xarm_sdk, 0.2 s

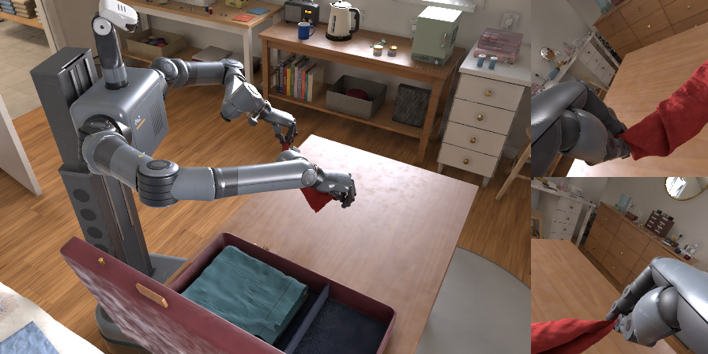R 735 -91 217, 21 25 -95, 95 17 25, 0, tips 12 46 121, 24 48 124, 6 53 128, -13 48 121. L 532 154 217, 12 4 -99, -93 -34 -13, 0, tips 14 -41 124, 24 -50 125, 6 -51 125, -13 -48 121. Base. Camera 727 -1081 1054, -17 77 -62, 98 20 -2
right.set_servo_cartesian([734.6, -90.9, 217.3, 165.0, -11.8, 103.2])
right.set_gripper_position(0)
right.move_thumb(12.3, 46.3, 121.2)
right.move_index(23.5, 47.8, 124.0)
right.move_middle(5.6, 53.3, 127.5)
right.move_ring(-12.6, 47.9, 121.3)
left.set_servo_cartesian([532.1, 153.6, 217.2, -172.5, -0.1, -69.7])
left.set_gripper_position(0)
left.move_thumb(14.2, -40.8, 124.5)
left.move_index(23.7, -49.7, 124.7)
left.move_middle(5.6, -51.3, 124.5)
left.move_ring(-12.6, -47.9, 120.7)
base.move(0.0, 0.0, 0.0)

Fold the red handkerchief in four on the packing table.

right.set_servo_cartesian([752.8, -74.6, 211.1, 165.0, -11.8, 103.7])
right.move_thumb(21.1, 72.7, 107.3)
right.move_index(21.8, 28.6, 114.0)
right.move_middle(5.6, 37.2, 119.0)
right.move_ring(-12.2, 48.7, 121.3)
left.set_servo_cartesian([550.6, 170.1, 211.0, -171.4, 0.1, -69.8])
left.move_thumb(18.4, -57.4, 119.1)
left.move_index(22.9, -41.1, 121.3)
left.move_middle(5.6, -47.2, 122.7)
left.move_ring(-13.2, -48.5, 120.8)
